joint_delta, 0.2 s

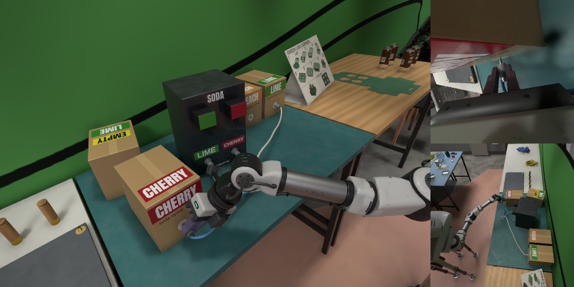R joints -85 82 69 53 119 62 46, 664 698 58, 42 49 -76, -7 -82 -57, 17. Torso joints 576. Camera 310 875 559, 65 -53 -55, -67 -73 -9

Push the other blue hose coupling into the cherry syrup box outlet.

R522500497477498478507483
